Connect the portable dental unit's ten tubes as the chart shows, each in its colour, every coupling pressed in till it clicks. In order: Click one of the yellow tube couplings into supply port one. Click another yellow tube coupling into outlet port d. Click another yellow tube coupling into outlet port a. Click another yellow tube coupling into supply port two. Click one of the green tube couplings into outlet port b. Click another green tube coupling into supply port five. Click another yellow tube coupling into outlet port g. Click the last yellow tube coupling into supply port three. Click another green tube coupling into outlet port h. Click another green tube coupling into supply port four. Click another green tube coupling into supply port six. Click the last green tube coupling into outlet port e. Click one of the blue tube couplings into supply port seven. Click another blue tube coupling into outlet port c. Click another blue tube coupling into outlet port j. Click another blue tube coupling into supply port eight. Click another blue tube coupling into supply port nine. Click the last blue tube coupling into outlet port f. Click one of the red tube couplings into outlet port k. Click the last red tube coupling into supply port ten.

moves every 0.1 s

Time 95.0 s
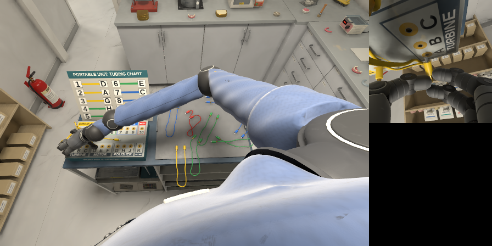C559 R350698345419558510473478406000t500490660i515512660m485504660e521626377 E475558

R485496501m500492496
R488497501
Rt500511493
R499499499i500491495m500492495
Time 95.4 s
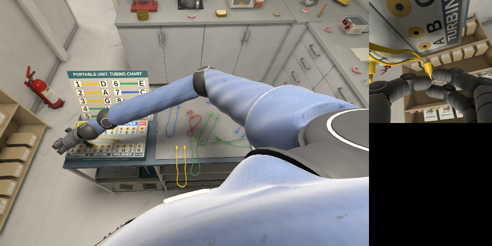C559 R346697345419558510473478406000t500490660i515512660m485504660e519626376 E475558

Rt500511492
Rm500491495
Rt500512492
hold
Ri500490495
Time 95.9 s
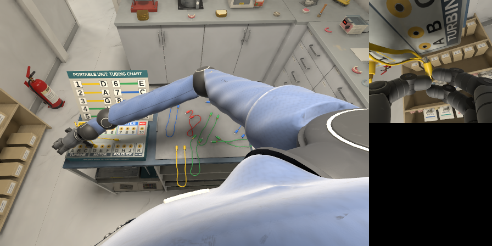C559 R346697345419558510473478406000t500490660i515512660m485504660e519626376 E475558

Rt500512491m500491494
R499499499t500513491m500490494
hold
hold
hold
